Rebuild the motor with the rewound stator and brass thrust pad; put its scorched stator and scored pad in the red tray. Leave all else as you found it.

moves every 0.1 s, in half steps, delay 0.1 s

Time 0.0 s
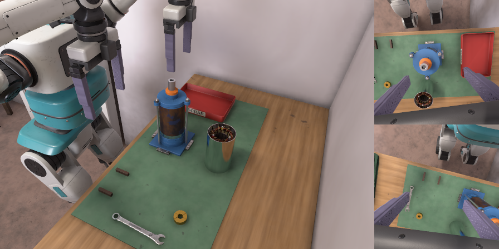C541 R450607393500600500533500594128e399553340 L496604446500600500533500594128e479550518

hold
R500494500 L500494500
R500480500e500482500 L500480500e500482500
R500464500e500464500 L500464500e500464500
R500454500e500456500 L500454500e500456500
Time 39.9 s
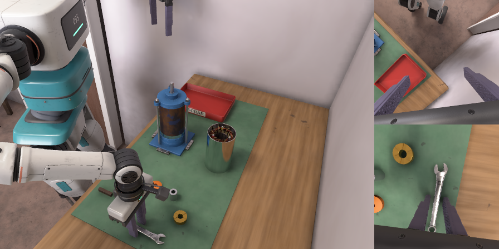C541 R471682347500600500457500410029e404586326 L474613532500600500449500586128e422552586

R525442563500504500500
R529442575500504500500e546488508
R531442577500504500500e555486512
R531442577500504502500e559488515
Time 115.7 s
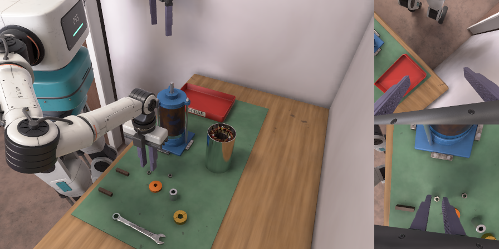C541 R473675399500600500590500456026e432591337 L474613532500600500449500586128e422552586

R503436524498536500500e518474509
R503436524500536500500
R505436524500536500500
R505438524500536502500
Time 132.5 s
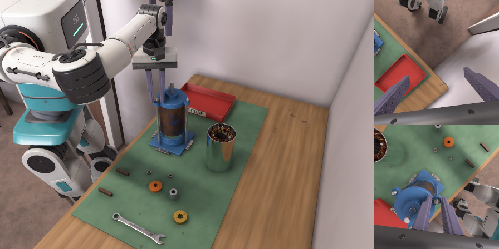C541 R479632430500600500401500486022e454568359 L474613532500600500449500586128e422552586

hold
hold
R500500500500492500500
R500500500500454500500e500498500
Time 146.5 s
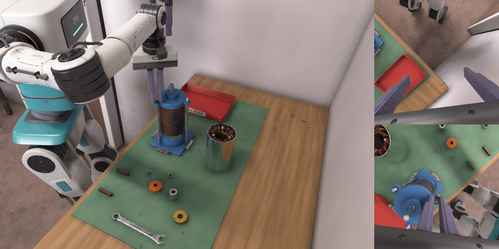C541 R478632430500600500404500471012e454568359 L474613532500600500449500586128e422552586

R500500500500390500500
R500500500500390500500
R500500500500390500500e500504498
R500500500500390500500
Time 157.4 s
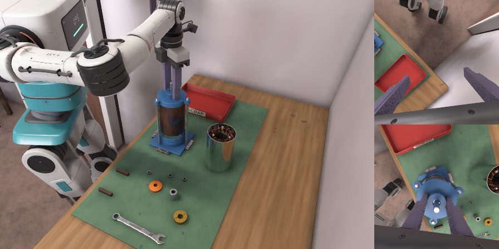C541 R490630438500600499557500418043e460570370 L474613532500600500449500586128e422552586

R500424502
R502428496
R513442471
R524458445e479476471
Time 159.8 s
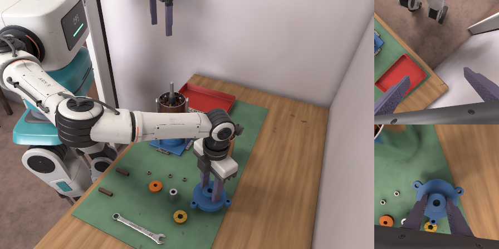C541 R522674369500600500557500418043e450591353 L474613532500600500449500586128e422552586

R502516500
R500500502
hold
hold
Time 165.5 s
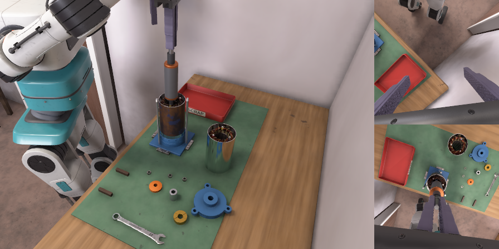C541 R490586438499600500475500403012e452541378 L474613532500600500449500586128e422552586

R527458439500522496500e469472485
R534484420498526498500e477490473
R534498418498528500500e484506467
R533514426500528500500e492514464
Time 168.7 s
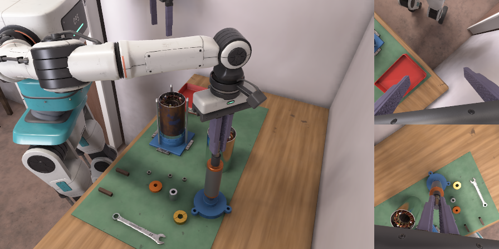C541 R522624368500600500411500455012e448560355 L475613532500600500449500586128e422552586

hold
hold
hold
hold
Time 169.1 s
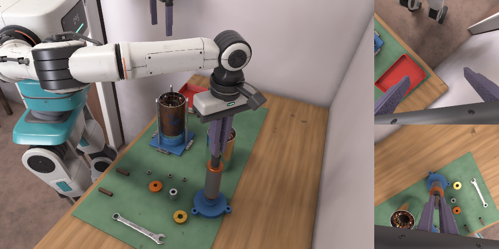C541 R522625368500600500411500455012e448560355 L475613532500600500449500586128e422552586

R496486502
R496484504
R496484502
hold
R496486502
hold
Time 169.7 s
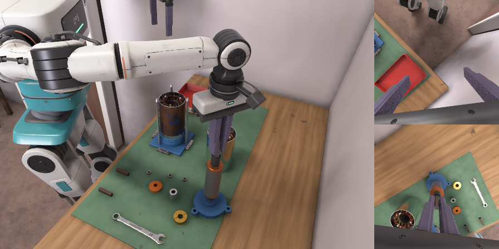C541 R522624368500600500411500455012e448560355 L475613532500600500449500586128e422552586

R496492502
R496502502
R498512502
R498512502
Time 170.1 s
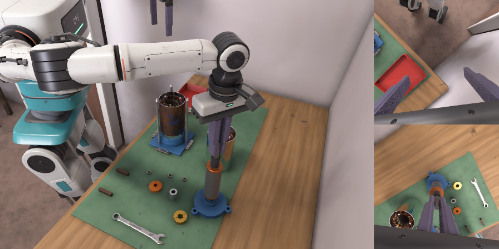C541 R522626368501600500411500455012e448560354 L475613532500600500449500586128e422552586

R496514502500500500520
R496504502
hold
hold
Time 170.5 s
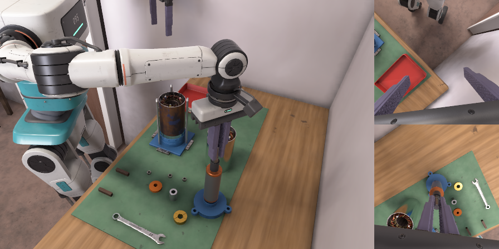C541 R522629368501600499411501455012e448562354 L474613532500600500449500586128e422552586

hold
hold
hold
hold
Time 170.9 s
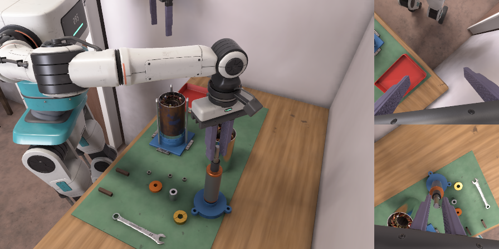C541 R522629368501600500411501455032e448562354 L474613532500600500449500586128e422552586

hold
hold
hold
hold
hold
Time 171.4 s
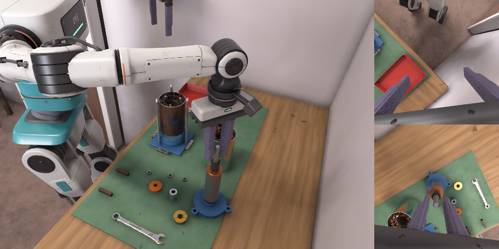C541 R522629368501600500411500455032e448562354 L474613532500600500449500586128e422552586

hold
R502502498
R502504498
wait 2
R500476500 L501500470494492506500
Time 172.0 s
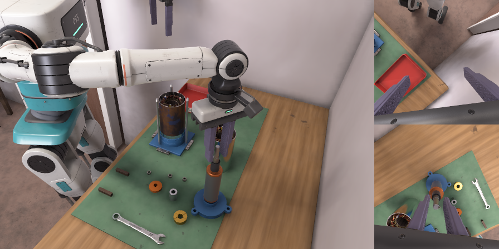C541 R522630368501600500411500455032e448562354 L474613532500600500449500586128e422552586

R500452500500500500491 L501500438491484514500
R500434502 L504502418489480519500e548478456
R494430508500504502468 L504502408485478521500e550482454
R472452537500514500500 L504500404483476521500e548490456
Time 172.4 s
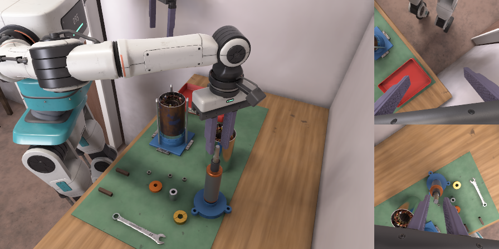C541 R522621368501600500411500455028e448559355 L475613521491599494441500580128e429549580

R449482566500524500500 L506500404481476519500e544498458
R437500579500528500500 L506500402481476517500e538502462
R438502583500528502500 L506498402479476517500e537506466
R436502583502528502500 L506500402479476517500e535510468
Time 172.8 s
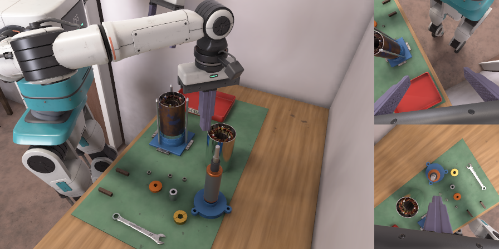C541 R513614380501600499405501469000e443554352 L476613500479595478427500568128e439548570

R436502583502530502500 L508500402477476515500e531514471
R436502583502530502500 L510498401477476513500
R436502585500528502500 L510498401477476513500
R436502583500528500500e499474516 L510498401477476513500
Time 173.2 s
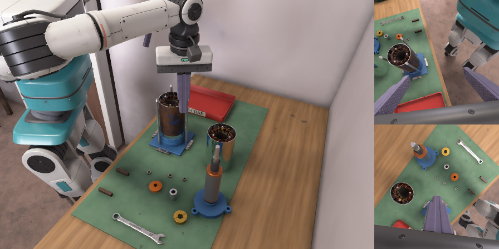C541 R499615398501600500400500491000e440550352 L478613478474587459416500554128e447551563

R438502581502528500500e499472518 L510496401474476511500
R445502569502526502500e503476520 L510496403474476509500
R458502554502520502500 L512496403474476509497
R477502531502510502500 L514498401474476507500
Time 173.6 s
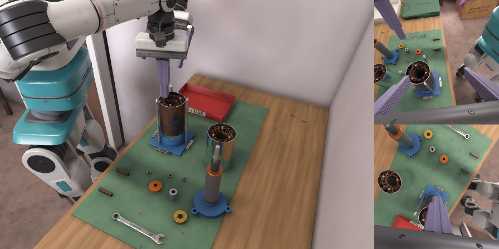C541 R485615415501600499401501512000e440545356 L480612456475576439407500538128e453555557

L514498405474476505500e517522479
L510496413476478505500e515518479
L511496431480482503500e513516481
R500500500500500500500 L506498462486490501500
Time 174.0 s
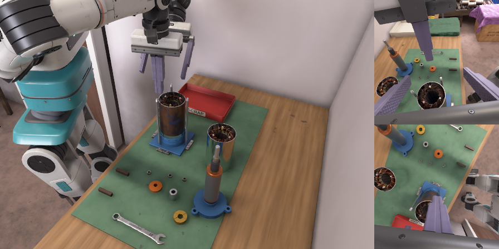C541 R482615419500600500401500516000e440544357 L483612435483562423402500521125e457560551

L501500488
hold
L500500502500500500500
hold
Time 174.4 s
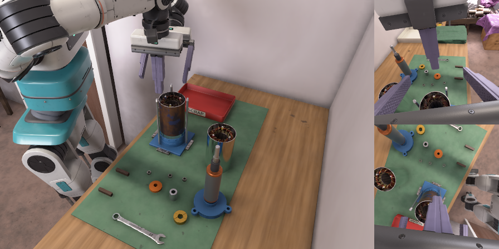C541 R482615419500600500401500516000e440544357 L484611430487557419401500516125e458562550

hold
B500500505
B500500518
R500498502 B500500536
R500498504 L500500504 B500500551
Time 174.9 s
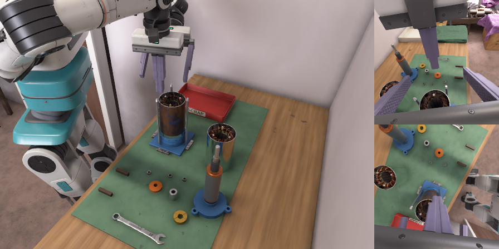C541 R483615421500600500401500514000e442544358 L484612432488557419401500514125e456562552

R500500504 B500500559
B500500558
R500500500 B500500550
B500500535
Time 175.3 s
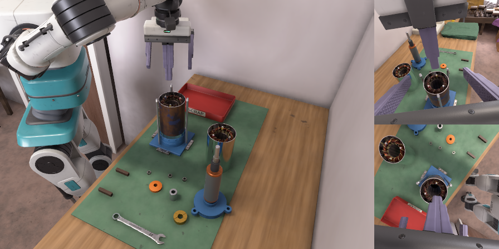C541 R489615440500600500400500497000e459544371 L488612451502557418400500497125e440562564

B500500516
R500500496 L500500496
hold
hold
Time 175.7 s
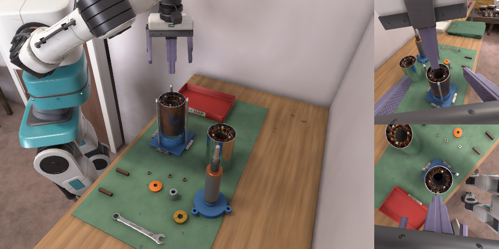C541 R490615447500600500400500491000e465544377 L488612458508557418400500491125e433562568

hold
R500516492 L500520500
R501534480 L500544498
R503552470 L500566498
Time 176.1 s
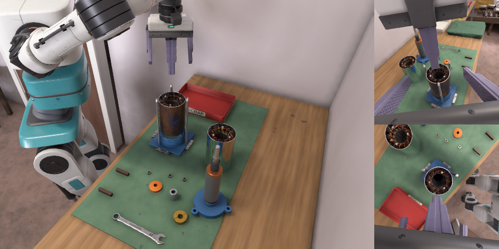C541 R490616446500600500400500491000e465544376 L488613458508557418400500491125e433562568

R503560468 L500580498
R501554472 L500586498
R501538480 L500584500
R499520488 L500570500
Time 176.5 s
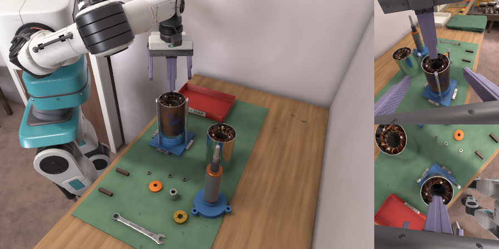C541 R490628440500600500400500491000e465550370 L488630457507557418400500491125e436572568

L500550500
L500526500
hold
hold
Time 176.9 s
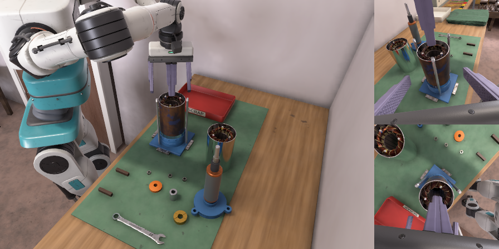C541 R490631438500600500400500491000e465551369 L488641457507557418400500491125e437580567

hold
R500506500500494500500 L501510486e509498486
R500512500500486500500 L505518472
R500518500500478500500 L504522466
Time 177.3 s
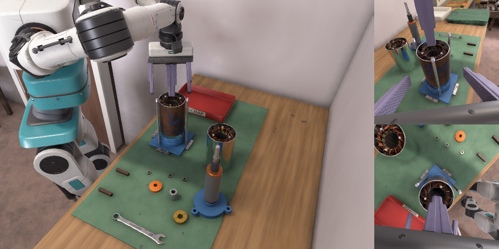C541 R490632439500600500401500488000e465552369 L488643455507557418400500491125e438580566

R500524500500472500500 L504524464
R500530500500474500500 L504524466
R500534500500480500500 L503524468
R502540500 L503522468
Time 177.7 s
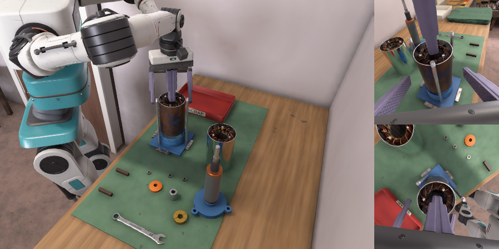C541 R490637438500600500405500469000e466554369 L489648448507557418400500491125e442583560

R500548500e508510506 L503520468
R500550500 L503522470
R500550500 L503522470
R500550500 L503520472
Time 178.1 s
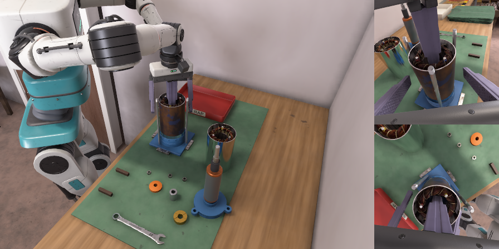C541 R490648438500600500406500467000e468557370 L490653441507557418400500491125e445586554

R500550500 L503520474500500500460
R500548500 L501512484500500500460
R500542500500500500514 L500502496500500500460
R500524500 L500500500500500500468
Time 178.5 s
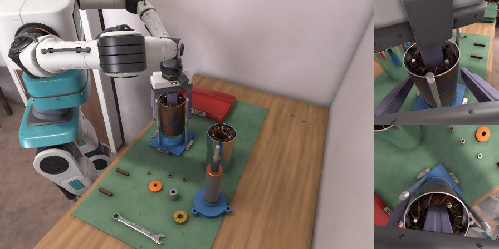C541 R490659438500600499406500467000e471562372 L490656436507557418400500491102e446589549

hold
hold
R500500502
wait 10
R500494500 L498494500
R500486500 L498488500
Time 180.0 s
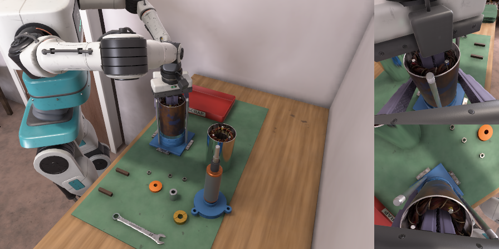C541 R490661438500600500406500467003e472563372 L491656436507557418400500491091e446589549

R500480500 L498480500
R500472502 L498474500
R500462502 L500464500
R500456502 L500458502
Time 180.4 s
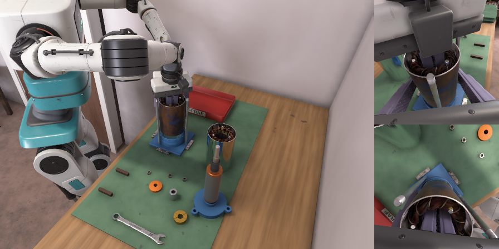C541 R490660438500600500406500467003e471563371 L490655436507557418400499491091e446588549

R500456502 L500458502500500498500
R500464502 L498458504
R500474500
L498478502
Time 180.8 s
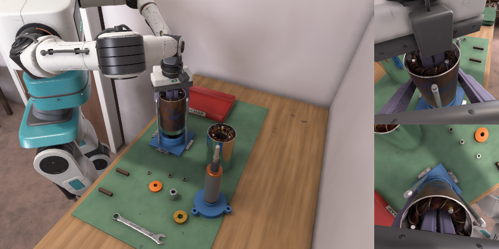C541 R490654439500600501406500467003e470561370 L491650436507558419400499491091e446583550

hold
L498484502
hold
hold
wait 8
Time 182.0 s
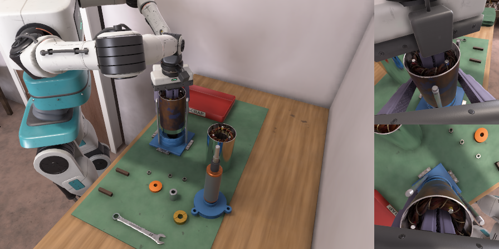C541 R490654439500600501406500467003e470561370 L491649436507558419400499491091e446583550

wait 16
R498472500 L498466502
R498452500e492476500 L498448502
R500434500e486466495 L498428502
R498426500 L496420502
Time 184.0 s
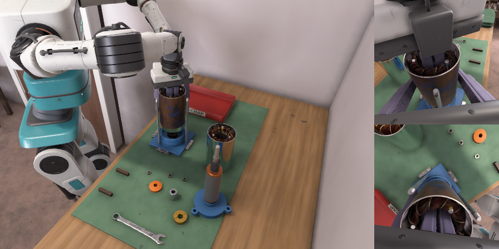C541 R490650439500600501406500467003e469559370 L491646436507558419400499491091e446581550

R498420500 L498414502
R500418500 L498410502e490448506
R500418500 L498408502e490448502
R498418498 L496410502e488450503
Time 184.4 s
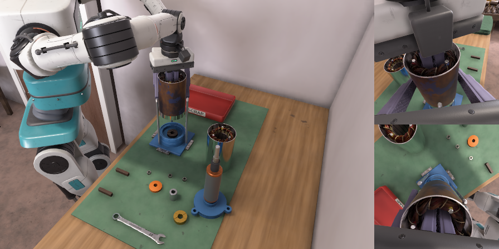C541 R491635439499600501406500467003e466554368 L491631436507558419400499491091e445570551

R498420498 L496410502e488452501
R498420500 L498410504e488458503
R500422506498498498500 L498412510e486462507
R503426516498496498500 L503418520498496498500e483464513
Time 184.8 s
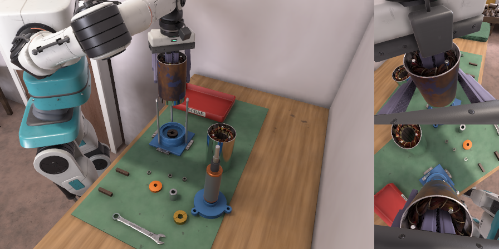C541 R490620439499600501406500467003e463549368 L491615436507558419400499491091e442561551

R510448538496492498500 L508438542496492498500e479476529
R515472559496490498500 L515462563496490498500e476488543
R519488569498488498500 L519478573498488498500e474494547
R519492569498486498500 L519482573498488498500e474496545
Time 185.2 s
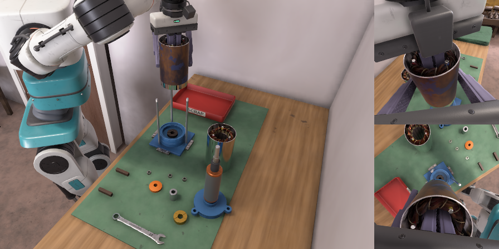C541 R492610446499600500407500462003e465544376 L493606444511558419401499486091e438556556

R517492565498486498500 L517484569498488498500e472498545
R515496565498488498500 L515486569498488498500e472498541
R515506565500488498500 L515496569498490498500
R515518559500488498500 L515510563498490498500
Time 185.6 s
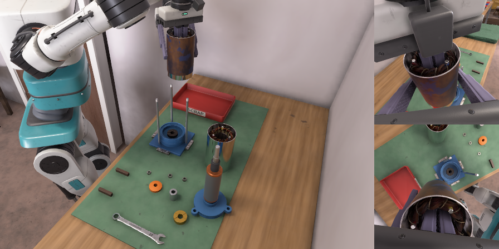C541 R497611461499600500412500453003e470543391 L498606459519558421403499477091e432555566

R512534550498490498500 L512524553498490498500
R510544542498490498500 L508534546498492498500
R508548538500492498500 L506538542498492498500
R508548538500492498500 L508538542500494498500
